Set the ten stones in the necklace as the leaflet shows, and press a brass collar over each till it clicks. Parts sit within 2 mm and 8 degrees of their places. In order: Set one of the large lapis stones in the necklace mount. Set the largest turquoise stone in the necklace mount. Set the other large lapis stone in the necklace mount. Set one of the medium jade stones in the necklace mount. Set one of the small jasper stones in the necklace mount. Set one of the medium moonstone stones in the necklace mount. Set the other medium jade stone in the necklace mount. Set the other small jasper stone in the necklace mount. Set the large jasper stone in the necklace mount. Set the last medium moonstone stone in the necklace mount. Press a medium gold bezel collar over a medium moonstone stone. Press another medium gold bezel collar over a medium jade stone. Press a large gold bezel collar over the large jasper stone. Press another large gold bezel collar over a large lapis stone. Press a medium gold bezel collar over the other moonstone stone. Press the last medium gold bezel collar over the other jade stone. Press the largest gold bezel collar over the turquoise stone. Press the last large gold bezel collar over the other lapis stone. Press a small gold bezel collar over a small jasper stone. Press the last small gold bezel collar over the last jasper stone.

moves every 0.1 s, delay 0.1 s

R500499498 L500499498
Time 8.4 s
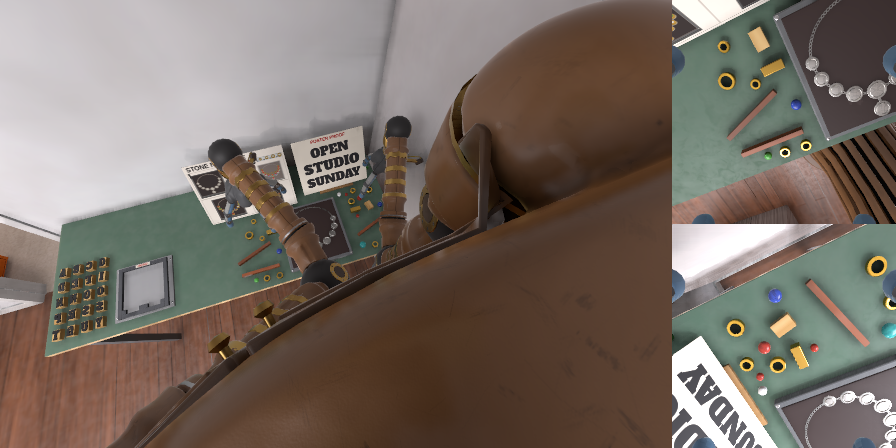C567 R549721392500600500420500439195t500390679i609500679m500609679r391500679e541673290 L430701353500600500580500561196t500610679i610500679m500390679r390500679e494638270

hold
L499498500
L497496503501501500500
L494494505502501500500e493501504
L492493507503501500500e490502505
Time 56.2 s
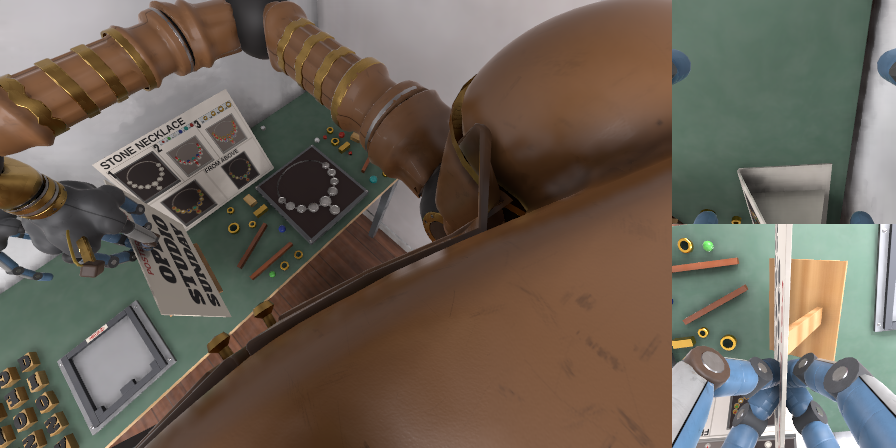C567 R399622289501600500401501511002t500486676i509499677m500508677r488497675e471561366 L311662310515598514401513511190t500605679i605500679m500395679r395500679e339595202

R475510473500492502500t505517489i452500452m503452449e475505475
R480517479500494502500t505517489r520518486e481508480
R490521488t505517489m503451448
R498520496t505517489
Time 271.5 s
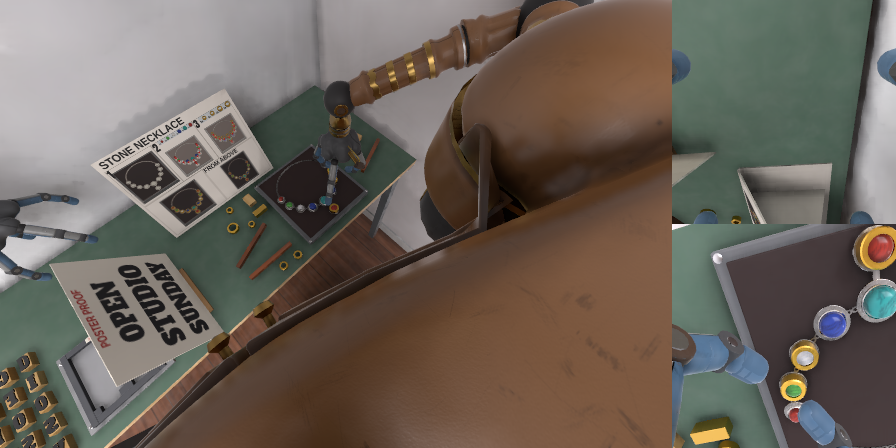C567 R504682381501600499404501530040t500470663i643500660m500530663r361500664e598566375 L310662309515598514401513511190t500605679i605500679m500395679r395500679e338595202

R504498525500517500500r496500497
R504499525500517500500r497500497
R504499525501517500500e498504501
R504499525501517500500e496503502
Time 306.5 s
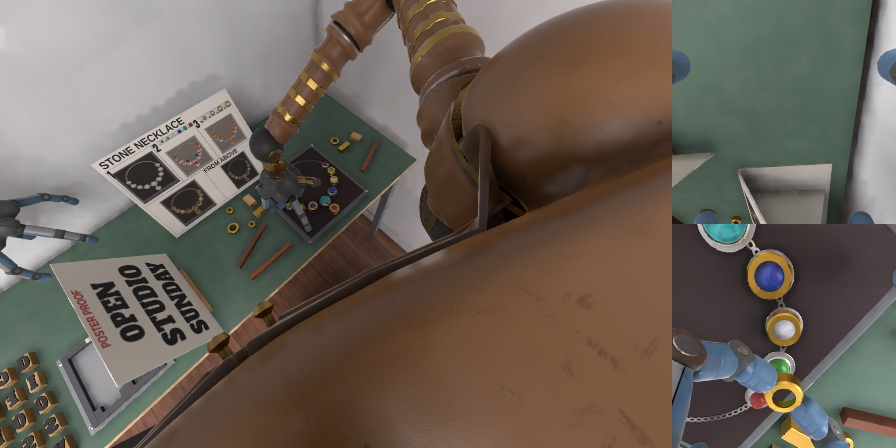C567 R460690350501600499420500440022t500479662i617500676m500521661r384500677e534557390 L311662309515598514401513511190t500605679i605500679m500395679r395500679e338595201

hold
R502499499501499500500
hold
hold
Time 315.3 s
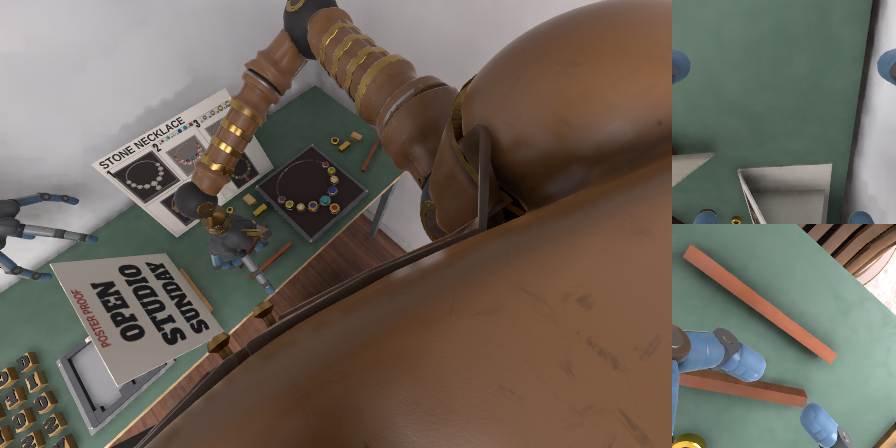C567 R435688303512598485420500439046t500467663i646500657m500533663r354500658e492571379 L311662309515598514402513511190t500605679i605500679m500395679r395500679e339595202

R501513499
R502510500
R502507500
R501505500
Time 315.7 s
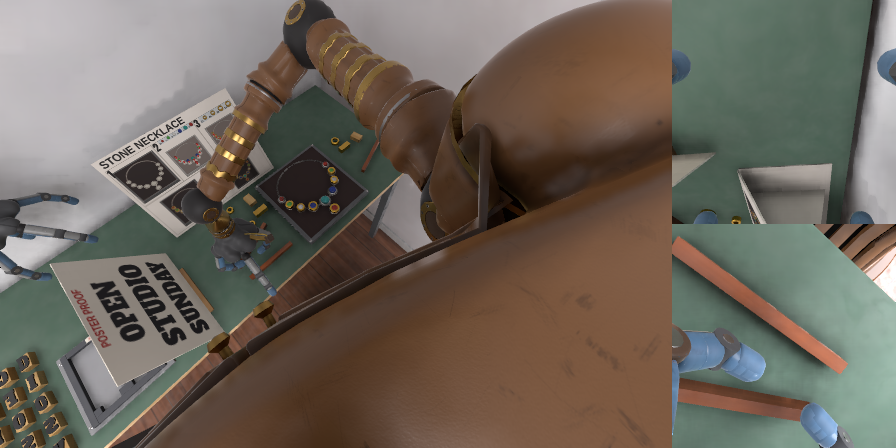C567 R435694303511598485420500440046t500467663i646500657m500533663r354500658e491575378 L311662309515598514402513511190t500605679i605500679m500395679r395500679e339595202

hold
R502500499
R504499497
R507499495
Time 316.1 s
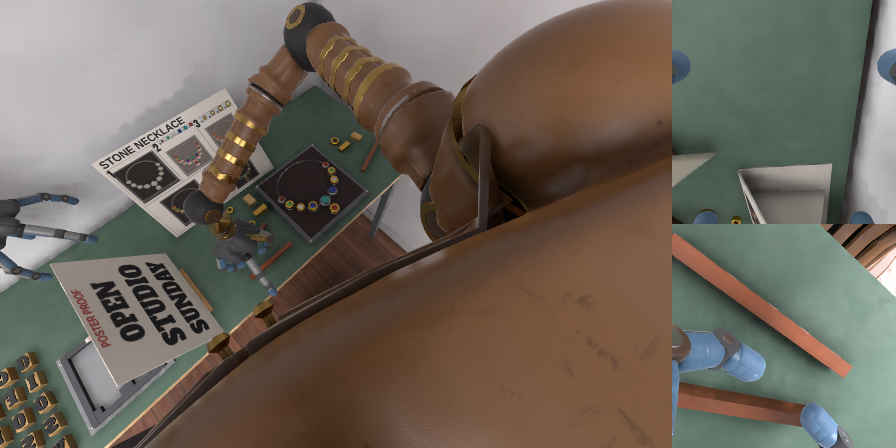C567 R435696303511598485420500440046t500467663i646500657m500533663r354500658e491576378 L311662309515598514402513511190t500605679i605500679m500395679r395500679e339595202

R509499494
R510500494500500499500
R509500494
R508500494
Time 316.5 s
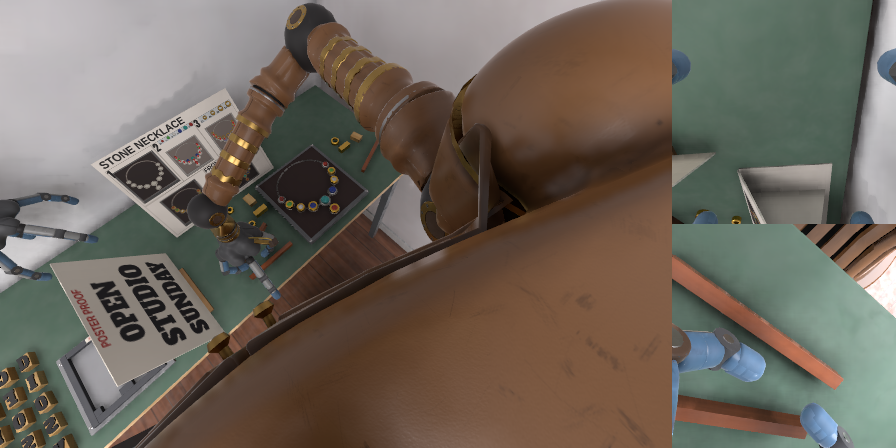C567 R438696300512598485420500440046t500467663i646500657m500533663r354500657e491577378 L311662309515598514402513511190t500605679i605500679m500395679r395500679e339595202

hold
R502499499
R501496500e499497500
R502492500e501493502
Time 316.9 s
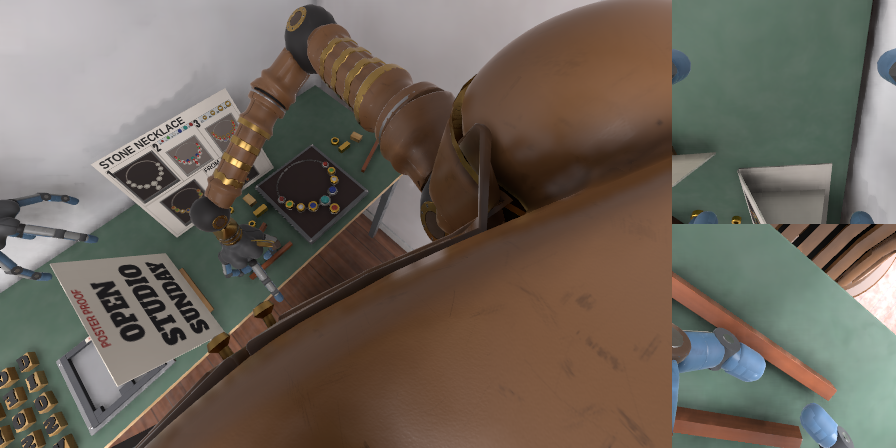C567 R439696299512598485420501439046t500467663i646500657m500533663r354500657e491577378 L311662310515598514402513511190t500605679i605500679m500395679r395500679e339595202

R502488500e501491502
R501486500500499501500t500501500m500499500
R497490505500496501500t500502499i499500501m500496498r502500501
R492496511500493502500t500501500i501500500m500499500r500499500
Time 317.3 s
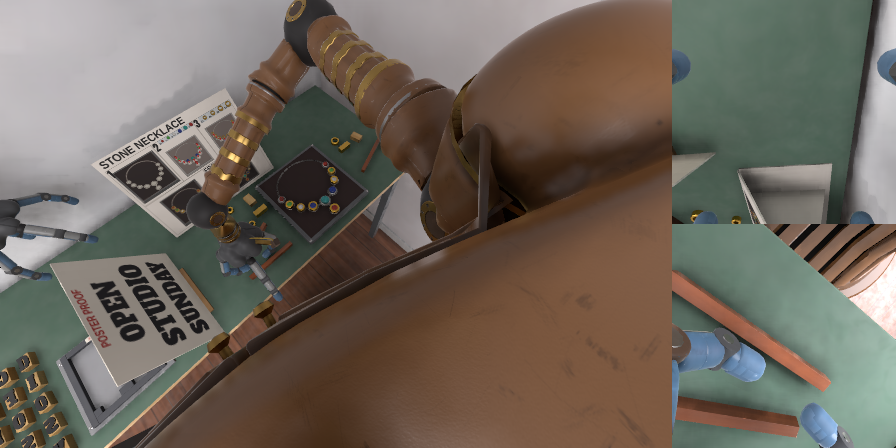C567 R439691299512598485421500439046t500467663i646500657m500533663r354500657e492573379 L311662309515598514402513511190t500605679i605500679m500395679r395500679e339595202

R489499515500489503500t500502499i499500502m500496498r501500501
R489498517501486503500t500505497i493500506m500492496r506500505
R489497516501485504500t500499501i499500500m500502501r500500499e497492499
R490496514501485504500i503500497r498500498e498490500
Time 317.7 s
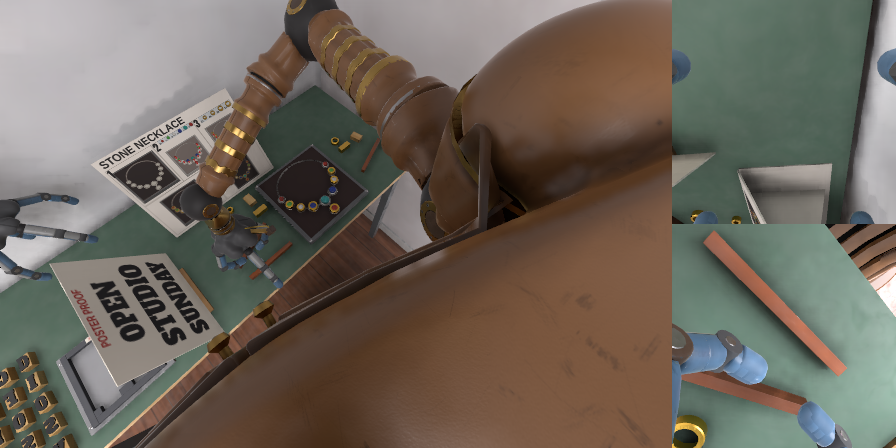C567 R435690305510599487432498427038t500470661i644500659m500528660r356500660e492571379 L311662309515598514402513511190t500605679i605500679m500395679r395500679e339595202

R492497514502485504500t500497502i505500496e499494500
R492498514502485504500i505500496e498496499
R491500513501485504500i505500496e498496499
R491501513501485503500i503500497e496496498
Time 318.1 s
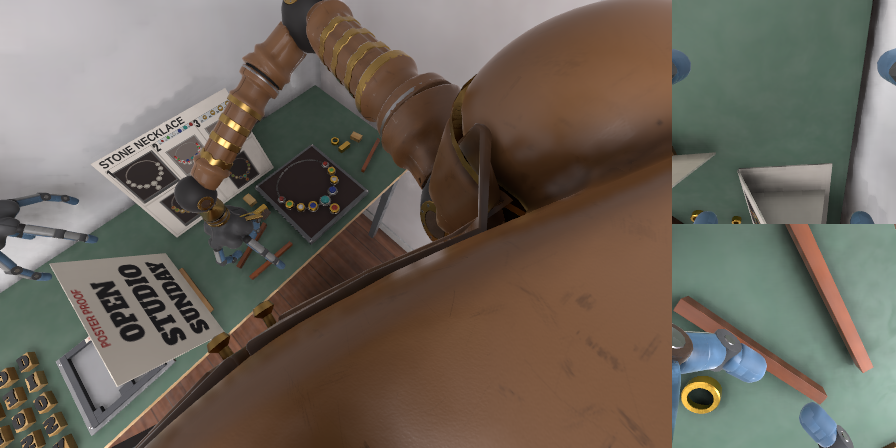C567 R430689312507599491452496413044t500468663i643500660m500532663r354500657e492567379 L311661309515598514402513511190t500605679i605500679m500395679r395500679e339595202

R492502512502485503500
R491502512502485503500
R491502513502485503500
R491503515503485503500
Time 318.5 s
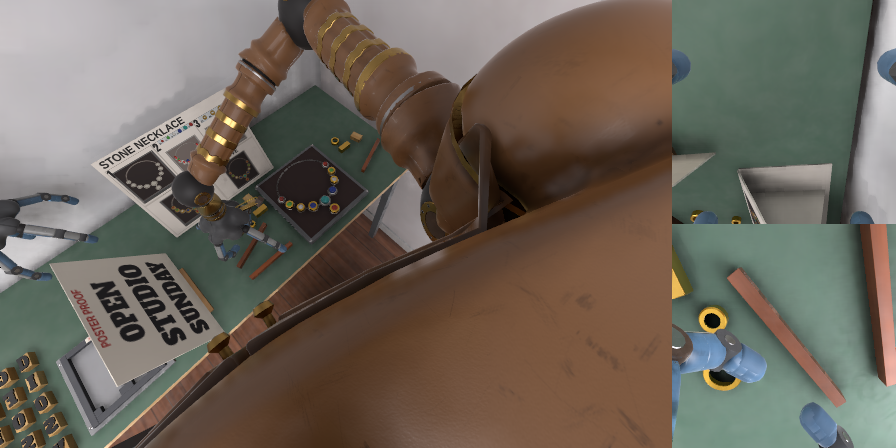C567 R426690317505600494471496404044t500468663i646500658m500532663r354500657e491565378 L311662309515598514402513511190t500605679i605500679m500395679r395500679e339595202

R489504516503485503500
R488505516502486503500e493499496
R490505514502489502500e496500498
R493503509501493501500e498503499
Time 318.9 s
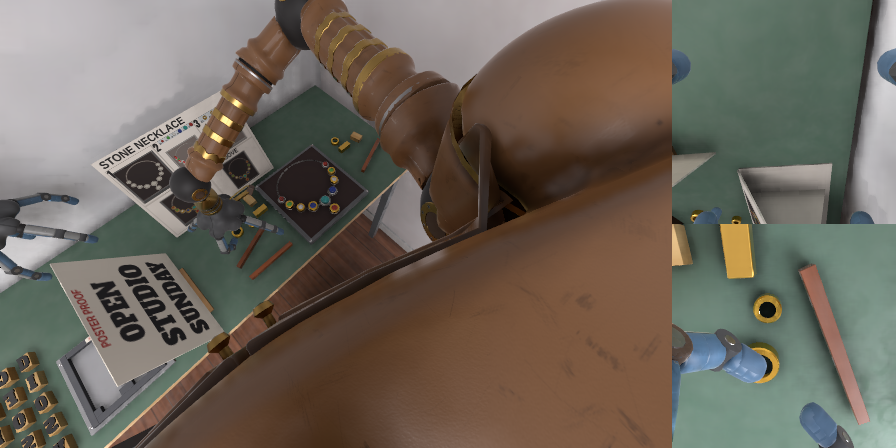C567 R420693325502600499498499400044t500468663i646500657m500532663r354500657e489565378 L311662309515598514401513511190t500605679i605500679m500395679r395500679e339595202

R497501504501497501500e498501499
R500499501
hold
hold
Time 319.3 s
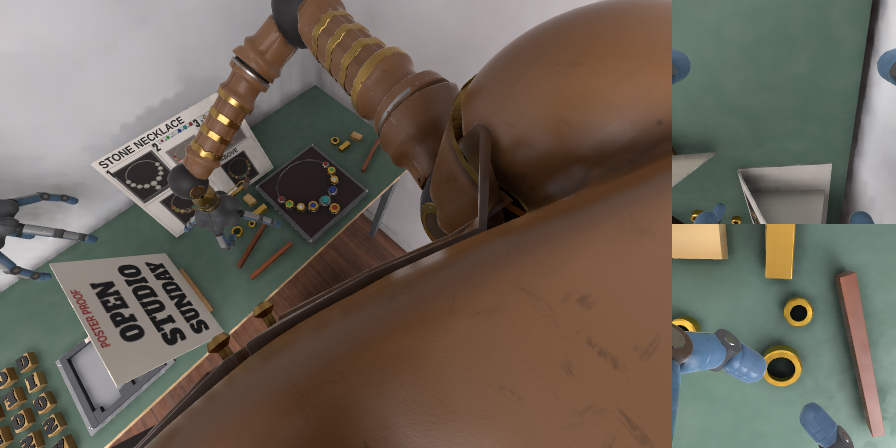C567 R417693328500600500504500400044t500468663i646500657m500532663r354500657e488564377 L311661309515598514402513511190t500605679i605500679m500395679r395500679e339595202

hold
hold
R501506501
R500512501
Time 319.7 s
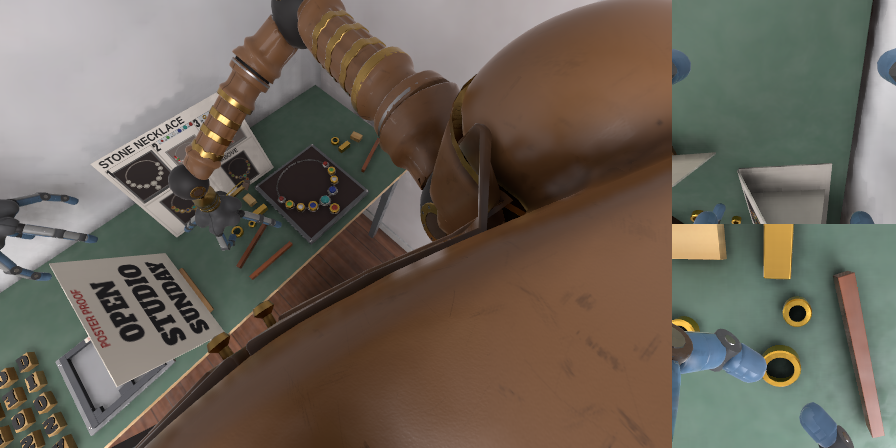C567 R417693328500600500504500400044t500468663i646500657m500532663r354500657e488564377 L311661309515598514402513511190t500605679i605500679m500395679r395500679e339595202

R500515501
R500515501
R500513500
R500510500
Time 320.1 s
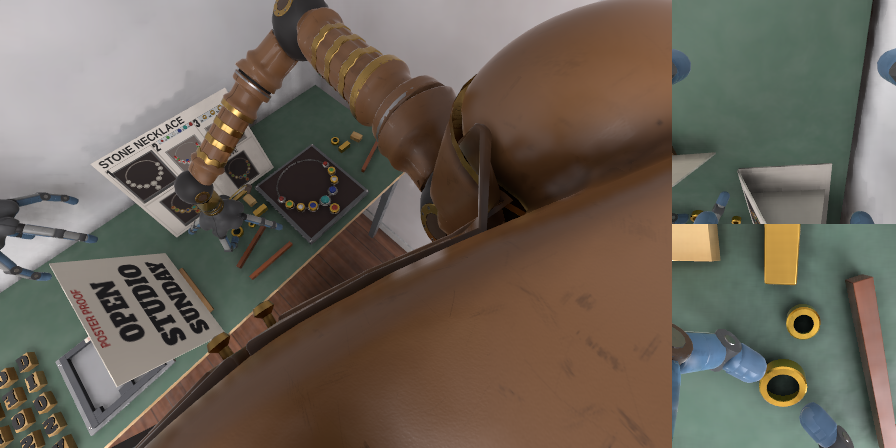C567 R417701328501600500504500400044t500468663i646500657m500532663r354500657e487569376 L311661309515598514402513511190t500605679i605500679m500395679r395500679e339595202

R501508500
R502505499
R502502500
hold
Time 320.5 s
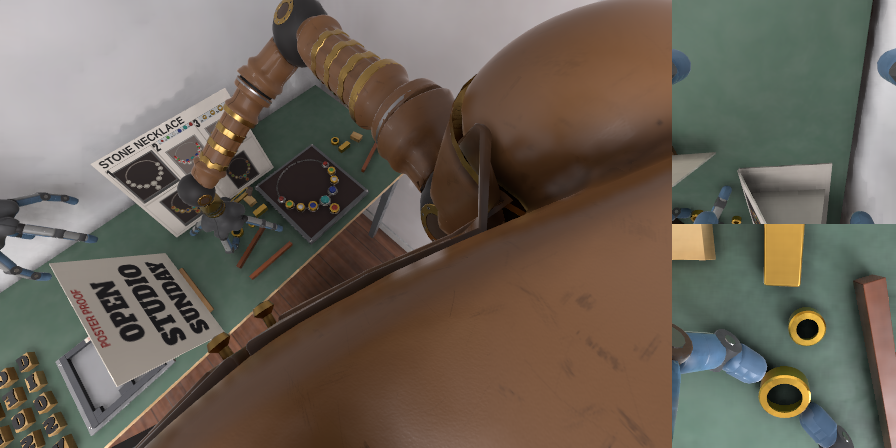C567 R416703329500600500504500400044t500468662i646500657m500532662r354500657e487572376 L311661309515598514401513511190t500605679i605500679m500395679r395500679e339595202

Rt500503501m500498501
Rm500496501
Rt500505501
Rt500504501m500496501
Rt500504501m500496501
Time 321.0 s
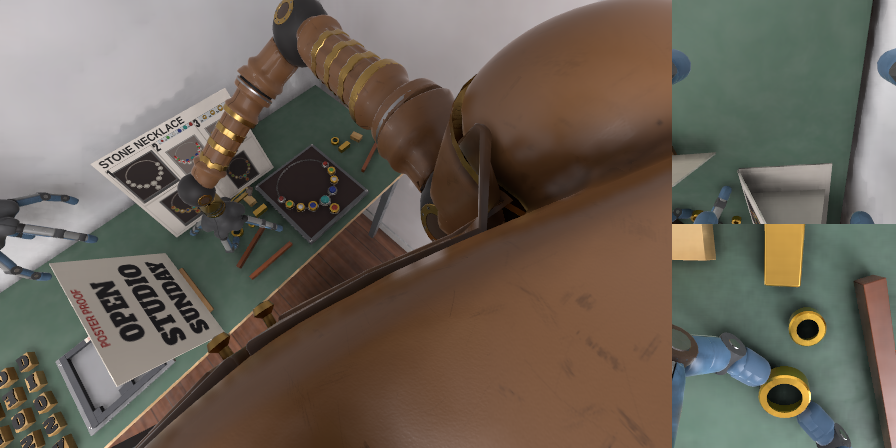C567 R416703329500600500504500400037t500472662i646500657m500529662r354500657e487572376 L311661310515598514402513511190t500605679i605500679m500395679r395500679e338595202

Rt500500499i499500501m500499500
Rt500501498i494500505m500496497r505500505
Ri493500506r508500506
Rt500503499i492500506m500496498r508500506
Ri492500506r508500506
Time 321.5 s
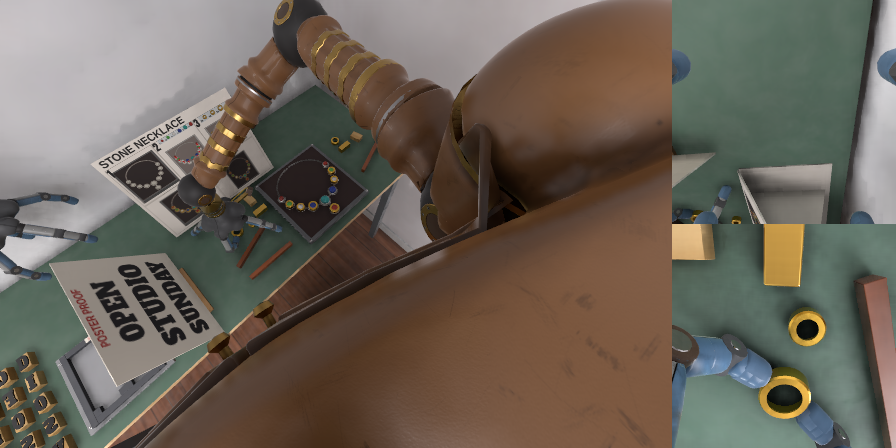C567 R416703329500600500504500400034t500473662i643500660m500527661r356500660e487572376 L311661310515598514402513511190t500605679i605500679m500395679r395500679e339595202

Rt500502500i492500506r508500506
hold
Ri492500506r508500506
R502501500t500503498m500495498
R502494500t500506496m500490495e498496499
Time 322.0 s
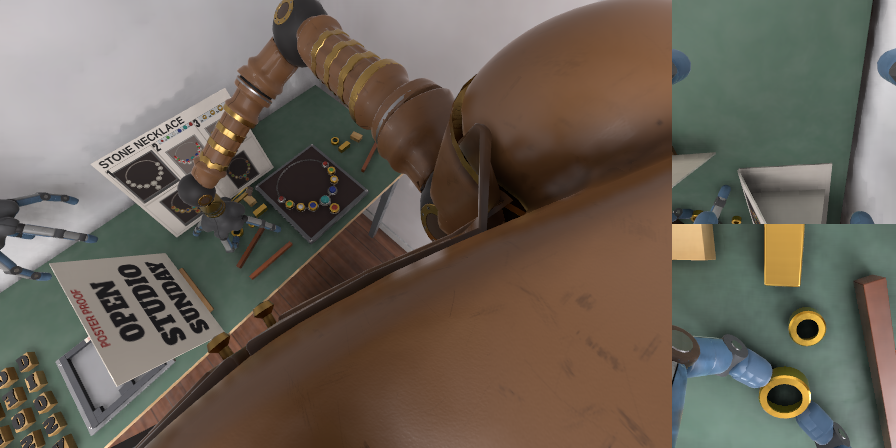C567 R416703329500600500504500400034t500474662i638500664m500527662r362500664e487572376 L311661310515598514402513511190t500605679i605500679m500395679r395500679e338595202

R502485500t500508495i492500506m500488493r508500506e500488501
R504473500i492500505m500488493r508500505e503482503
R508464502500501500500t500508495i492500505r508500505e510476507
R520464507r507500504e520474511 Le500502504
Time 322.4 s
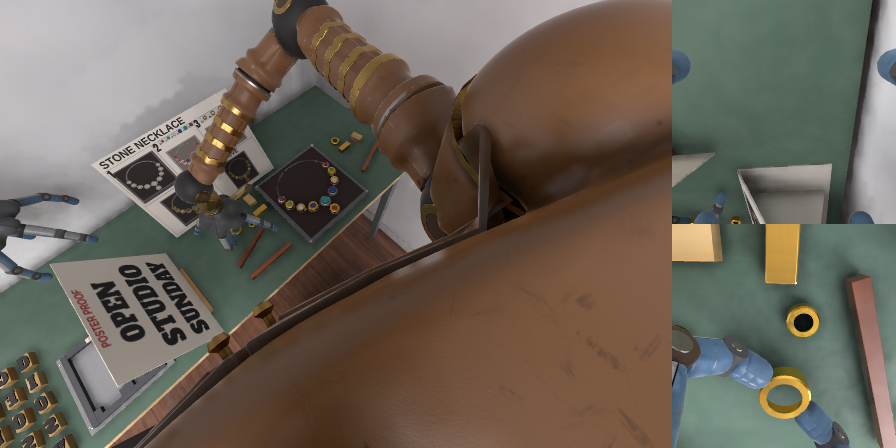C567 R417697329500600501504501400032t500474662i630500670m500526661r370500670e488567377 L311662309515598514402514511190t500605679i605500679m500395679r395500679e339595202

R534470512500502499500i494500503r507500504e529476514
R543477516499503500500e538478516
R547485518499503500500i496500502r505500502e541483515
R549489518500503499500i496500502e541484513
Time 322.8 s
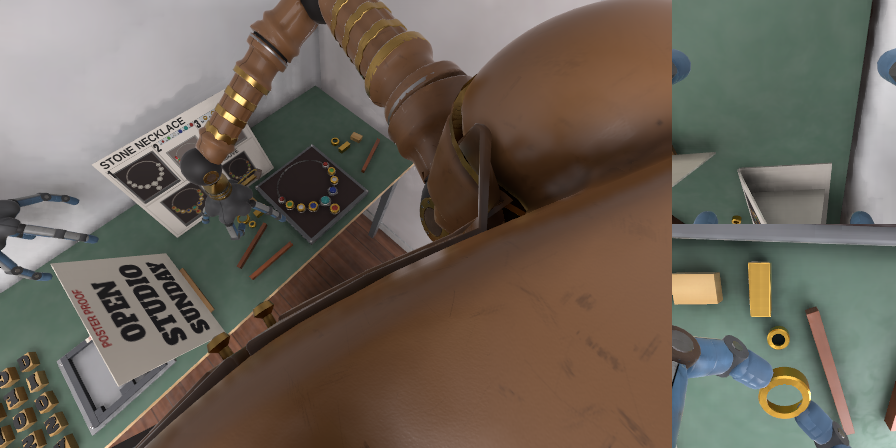C567 R430684333499600500501500400032t500475662i622500675m500526661r378500675e501555383 L311662310515598514402513511190t500605679i605500679m500395679r395500679e339595202

R550491518500503499500i496500502r503500501e543485511
R550496518499503499500r503500501e546489510
R550501518499503499500e546494508
R550506518500503500500e542495505
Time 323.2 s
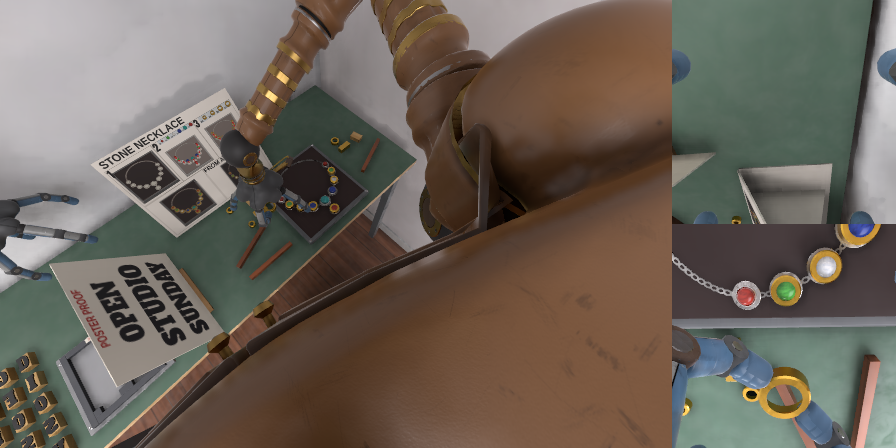C567 R451680341500600500496500400032t500475662i618500677m500526661r383500676e522548388 L311662309515598514402514511190t500605679i605500679m500395679r395500679e339595202

R550510517500503500500
R549512518500503499500
R548513518500503499500
R545512516500503499500e551514499
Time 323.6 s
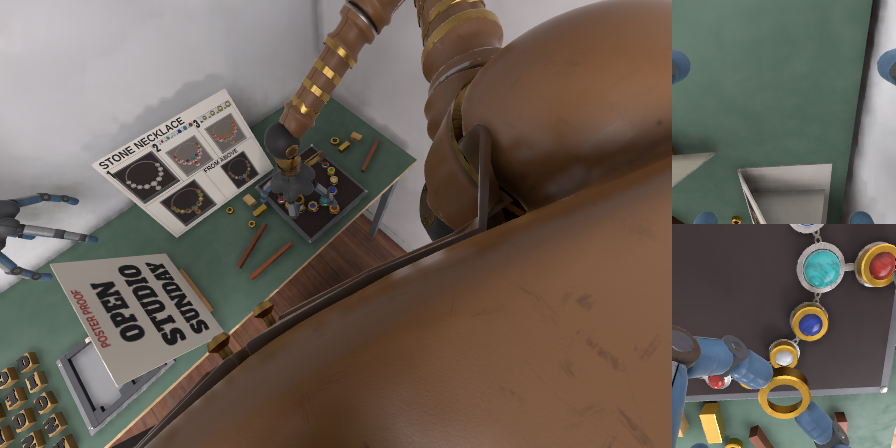C567 R470684348500600500492500400032t500475662i617500677m500526661r384500677e542547390 L311662309515598514402513511190t500605679i605500679m500395679r395500679e338595201

R539510513e549518497
R529507510e538515496
R518504506500501500500e528514496
R508502502e516510498
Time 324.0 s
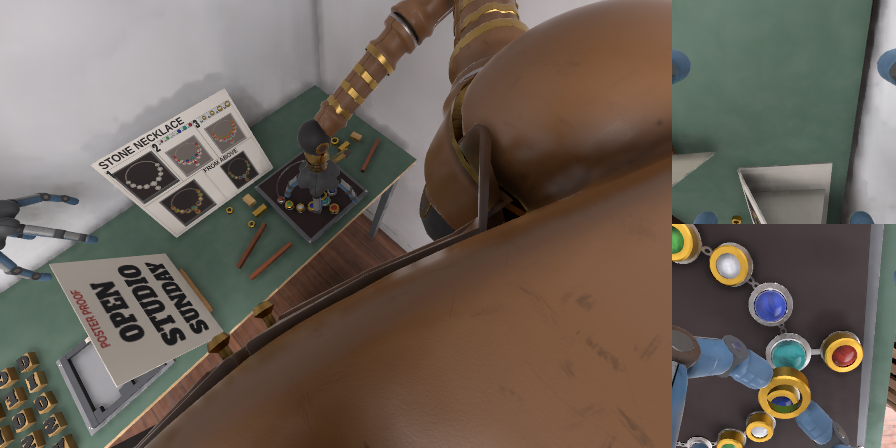C567 R489689355500600499489499401032t500475662i617500677m500526661r384500677e563552388 L310661309515598514401513511190t500605679i605500679m500395679r395500679e338595201

R502501500
R500500499
hold
Rt500507496i498500500m500490494
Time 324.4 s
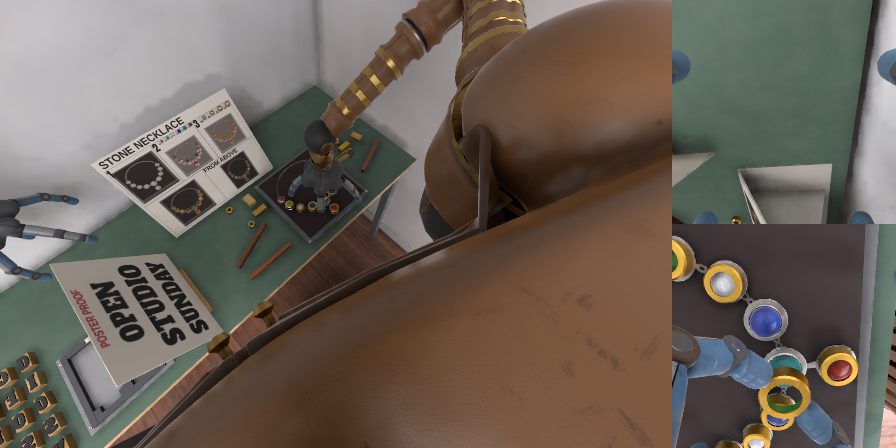C567 R491690356500600499489499401032t500475662i617500677m500526661r384500677e568555387 L311662309515598514401513511190t500605679i605500679m500395679r395500679e338595202

R501501499t500505498m500492497r501500501
R501503499t500503499m500494498
R501504500m500496498
R501505500t500502499i502500499m500496498r498500499
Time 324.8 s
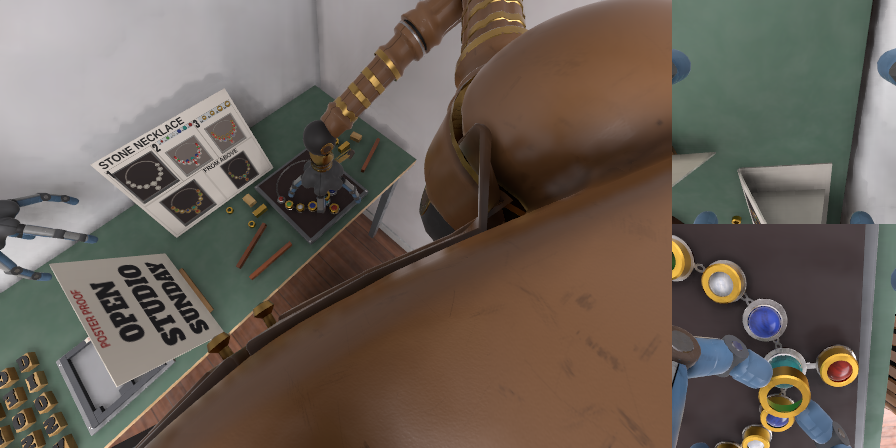C567 R491690356500600499488499401033t500474662i615500677m500527662r384500677e567556387 L311661309515598514401513511190t500605679i605500679m500395679r395500679e338595202

R500505499i505500498m500497498r495500497
R500504499i508500496m500497498r492500496
R501504500t500501499i509500496m500498499r491500495
R501504499i509500495r491500495
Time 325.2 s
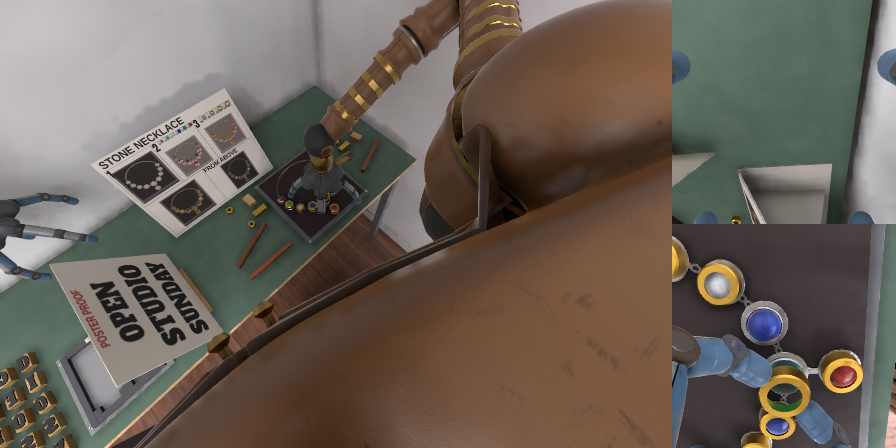C567 R491693356500600499488499401034t500474663i620500675m500527663r380500675e567558387 L311662309515598514401513511190t500605679i605500679m500395679r395500679e338595202

R501504499i508500496r492500495
R501504499i507500496m500498499r493500496
R501504499i505500497r495500497
R501503499i504500497r496500498
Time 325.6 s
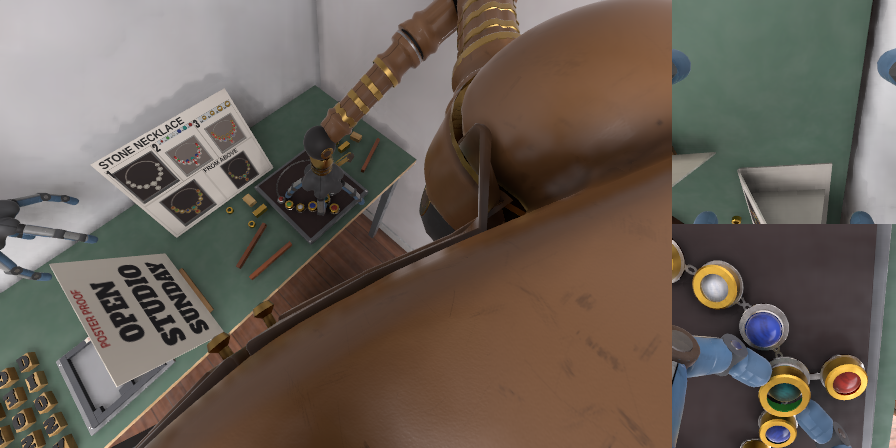C567 R491694356500600499488499401034t500473663i629500670m500527663r371500670e567560388 L311662309515598514401513511190t500605679i605500679m500395679r395500679e338595202

R501503500r497500498
R501503500
R501502499i502500499r498500499
R501502499m500499499r499500499
